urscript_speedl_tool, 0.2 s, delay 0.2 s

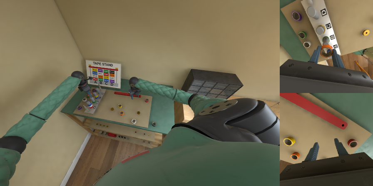R -47 751 576, 0 100 0, 87 0 50, 52. L -473 677 555, 0 100 0, 71 0 -70, 37. Base. Camera 1658, 0 77 64, 100 0 0

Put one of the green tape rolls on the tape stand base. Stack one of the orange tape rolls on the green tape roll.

speedl(in_tool([-0.089, 0.172, 0.027, 0.00, 0.00, 0.00]), a=5) # right
rq_move(134) # right
speedl(in_tool([0.000, 0.000, 0.000, 0.00, 0.00, 0.00]), a=5) # left
rq_move(188) # left
set_base([0.000, 0.000, 0.00])
